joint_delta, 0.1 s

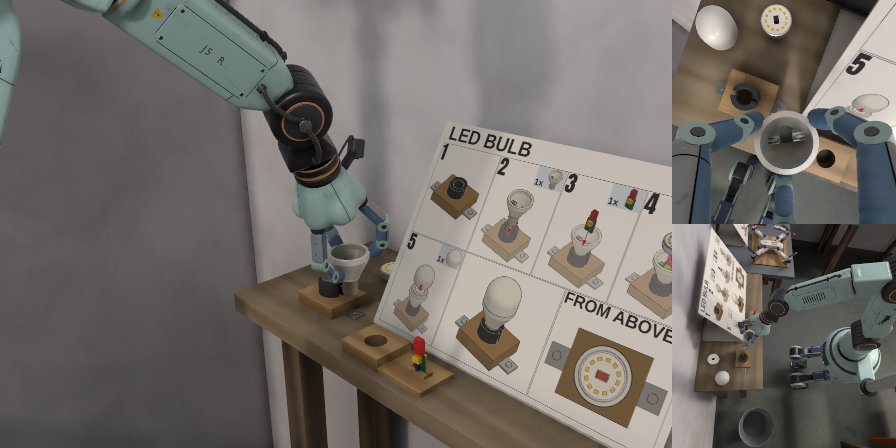R joints 4 3 115 24 29 75, 483 14 109, 39 16 -91, -9 -97 -21, 49, tips 0 -29 146, 29 17 146, -30 17 146. Torso joints 135. Camera -76 -723 520, 55 75 -37, 79 -61 -5

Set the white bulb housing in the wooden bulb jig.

R443499496371468748485t500512496i485492495m516491494
